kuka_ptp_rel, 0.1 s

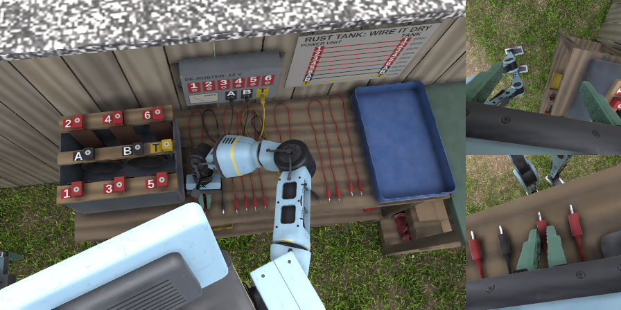R joints 102 40 -110 92 -67 72 67, 390 -188 778, -50 23 -84, 42 91 0, 12. L joints 144 71 -95 127 -68 102 -53, 356 317 1101, 0 -1 -100, 93 -36 0, 110. Torso joints 431. Base. Camera 123 -150 2075, 28 -15 -95, -45 -89 1

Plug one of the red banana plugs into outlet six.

R: PTP_REL {A1 0.32, A2 0.65, A3 0.03, A4 0.62, A5 0.01, A6 0.24, A7 0.03}
R: GRIP(1.3)
